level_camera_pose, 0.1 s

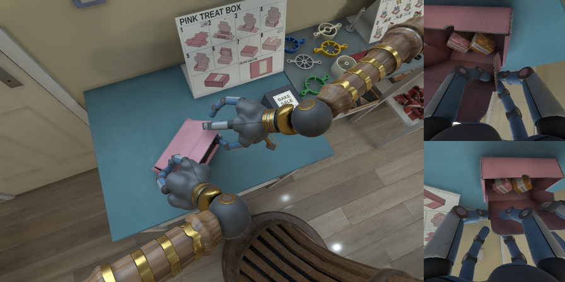R 21 588 295, -72 64 26, -69 -60 -41, 42, tips 0 -32 179, 30 0 179, 0 30 178, -30 0 179. L -111 620 162, -54 68 49, 7 62 -78, 9, tips 0 23 177, 25 1 173, 5 -6 177, -6 3 175. Base. Camera 763, 2 93 38, 100 -2 0
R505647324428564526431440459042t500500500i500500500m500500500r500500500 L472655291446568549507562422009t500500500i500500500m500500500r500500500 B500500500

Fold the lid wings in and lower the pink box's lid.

R504645318430565530429442460034t500505500i495500500m500496500r504500500 L472655291446568549507562422000t498492496i492498496m495519486r517497488
